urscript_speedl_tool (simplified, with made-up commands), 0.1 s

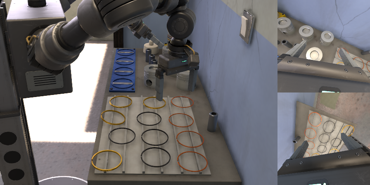R 119 429 807, 0 100 0, -85 0 -53, 110. L 92 462 1377, 74 65 18, 24 0 -97, 110. Base. Camera 700, 1 47 88, 100 -2 0

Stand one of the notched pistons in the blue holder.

right: speedl(in_tool([-0.002, -0.004, 0.001, 0.00, 0.00, 0.00]), a=5)
right: rq_move(0)
left: speedl(in_tool([0.000, 0.000, 0.000, 0.00, 0.00, 0.00]), a=5)
left: rq_move(0)
set_base([0.116, 0.001, 0.24])
